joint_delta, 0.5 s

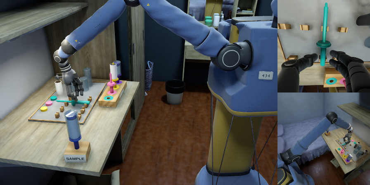R joints 10 127 -99 78 -14 58 -96, -52 -1066 946, -6 20 -98, -98 17 9, 35, tips 0 -30 177, 15 28 178, -15 28 178. Torso joints 615. Base. Camera 1242 -714 1658, -88 1 -48, 3 100 -2

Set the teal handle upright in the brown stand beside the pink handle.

R510479492502507473504483t500509500i500489500m500493500 B500500500
